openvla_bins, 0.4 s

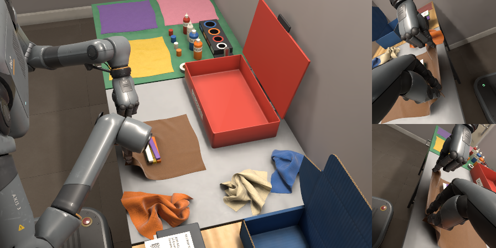R -167 94 1160, -16 72 68, 2 -68 73, 0, tips 15 37 124, 24 50 125, 6 45 63, -14 43 57. L -207 -19 1268, -16 71 69, -50 -66 57, 0, tips 14 -40 124, 24 -52 125, 6 -45 63, -14 -43 56. Base. Camera 971, 1 -69 -72

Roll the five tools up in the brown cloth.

150 117 125 123 110 145 0 128 128 128 128 128 128 128 128 128 128 128 128 150 117 125 124 110 146 0 128 128 128 128 128 128 128 128 128 128 128 128 128 128 128
